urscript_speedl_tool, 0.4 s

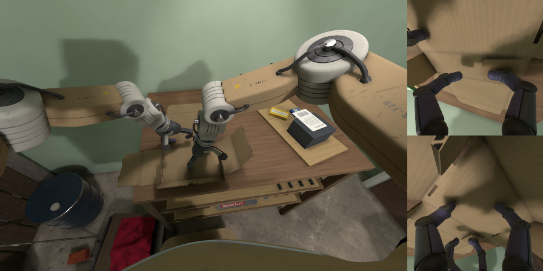R -19 524 312, -16 98 11, -61 -1 -79, 76, tips 0 -47 146, 0 46 147. L -94 522 407, 31 91 29, -94 33 -3, 43, tips 0 30 130, 0 -30 131. Base. Head -9 50. Camera 542, 0 77 63, 100 0 0

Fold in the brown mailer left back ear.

speedl(in_tool([0.000, 0.000, 0.000, 0.00, 0.00, 0.00]), a=5) # right
rq_move(99) # right
set_thumb([0.000, 0.000, 0.000]) # right
set_index([0.000, 0.000, 0.000]) # right
speedl(in_tool([-0.015, 0.033, -0.072, -0.05, 0.00, 0.00]), a=5) # left
rq_move(218) # left
set_thumb([0.000, -0.032, 0.000]) # left
set_index([0.000, 0.034, 0.001]) # left
set_base([0.000, 0.000, 0.000])
set_head([0.00, 0.00])
